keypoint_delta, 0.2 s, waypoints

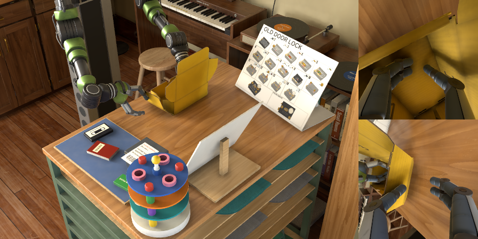R -191 1084 1549, 70 69 19, -35 55 -76, 49, tips 0 -34 145, 12 32 147, -12 32 146. L 5 1136 1716, 17 97 -18, 24 -22 -95, 21, tips 0 19 145, 12 -19 147, -12 -19 146. Base. Camera 1160, -2 60 80, 100 4 0

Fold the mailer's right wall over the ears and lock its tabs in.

R525510520503473523517486529t500500500i500500500m500500500 L498514504503497489497502515t500500500i500500500m500473506 B500500500
